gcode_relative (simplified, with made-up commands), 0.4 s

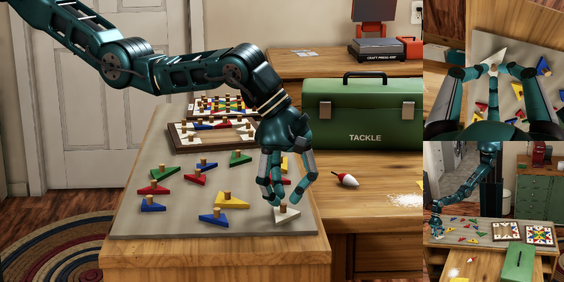R 616 -337 951, 0 0 -100, -96 29 0, 22, tips 0 -19 152, 17 10 152, -17 10 152. Base. Camera 524 -1511 1407, -3 96 -29, 100 2 -3

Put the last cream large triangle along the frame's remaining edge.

G91 G1 X0.1 Y0.2 Z-13.3 A0.0 B0.0 C0.0 S9.9
M100 (thumb) 0.0 5.9 0.0
M100 (index) -5.1 -2.4 0.1
M100 (middle) 5.1 -2.4 0.1
